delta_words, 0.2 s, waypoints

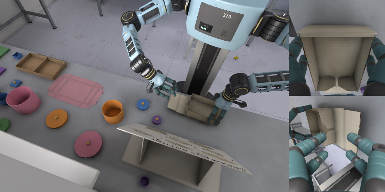R 132 693 494, 72 63 -29, -57 78 26, 34, tips 19 -25 131, 19 25 131, -19 25 131, -19 -25 131. L 344 733 414, -10 99 4, -36 0 -93, 108, tips 18 62 131, 19 -62 131, -19 -62 131, -19 63 131. Base. Camera 781, -1 82 57, 100 1 0

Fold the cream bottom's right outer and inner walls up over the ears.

R left 4 down 8 away 1 tipnear 2 ccw 3 tipright 1 open 1t500500500i500500501m500501500r500499500 L right 6 up 4 near 2 tipaway 2 tipleft 7 close 15t500487503i500520504m500519503r500481504 B500500500
